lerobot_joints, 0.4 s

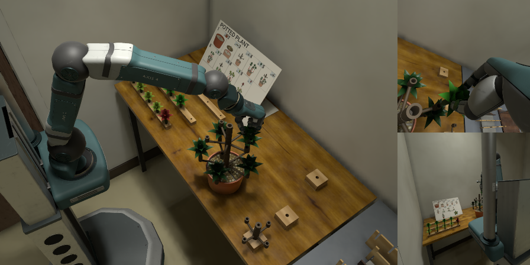R joints 26 12 98 32 -4, 576 -242 1113, -1 -5 -100, 92 -39 1, 10, tips 16 30 124, 15 65 125, 6 45 63. Torso joints 598. Base. Camera 104 -806 1976, 29 56 -77, 88 -47 0
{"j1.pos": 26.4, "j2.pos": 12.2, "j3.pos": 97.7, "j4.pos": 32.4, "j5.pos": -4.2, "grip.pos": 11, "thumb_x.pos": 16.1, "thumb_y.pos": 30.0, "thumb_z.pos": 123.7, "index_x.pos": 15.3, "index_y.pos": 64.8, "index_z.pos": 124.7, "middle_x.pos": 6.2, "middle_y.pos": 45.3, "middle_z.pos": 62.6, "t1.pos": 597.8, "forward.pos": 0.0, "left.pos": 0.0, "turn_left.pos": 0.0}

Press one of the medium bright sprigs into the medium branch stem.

{"j1.pos": 26.3, "j2.pos": 12.5, "j3.pos": 98.8, "j4.pos": 30.4, "j5.pos": -6.6, "grip.pos": 0, "thumb_x.pos": 20.3, "thumb_y.pos": 69.0, "thumb_z.pos": 103.5, "index_x.pos": 22.8, "index_y.pos": 26.3, "index_z.pos": 103.5, "middle_x.pos": 6.2, "middle_y.pos": 45.5, "middle_z.pos": 62.7, "t1.pos": 597.8, "forward.pos": 0.0, "left.pos": 0.0, "turn_left.pos": 0.0}
